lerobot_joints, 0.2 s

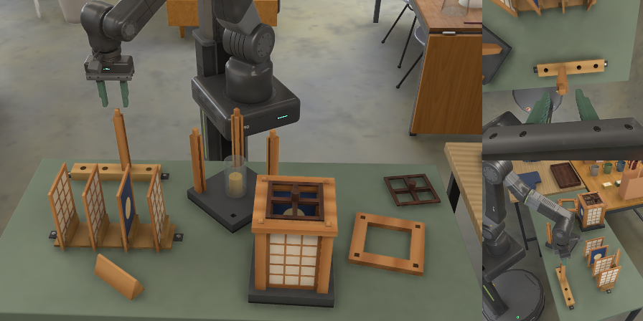R joints 65 28 86 0 65 -36, 199 -450 244, 0 0 -100, -47 -88 0, 42. Torso joints 479. Base. Camera 1502 -703 1013, -73 34 -60, 43 90 -2
{"j1.pos": 64.8, "j2.pos": 28.0, "j3.pos": 86.4, "j4.pos": -0.2, "j5.pos": 65.5, "j6.pos": -36.5, "grip.pos": 38, "t1.pos": 478.7, "forward.pos": 0.0, "left.pos": 0.0, "turn_left.pos": 0.0}

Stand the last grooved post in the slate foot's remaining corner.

{"j1.pos": 64.7, "j2.pos": 30.0, "j3.pos": 88.5, "j4.pos": -0.2, "j5.pos": 61.4, "j6.pos": -36.4, "grip.pos": 38, "t1.pos": 478.7, "forward.pos": 0.0, "left.pos": 0.0, "turn_left.pos": 0.0}
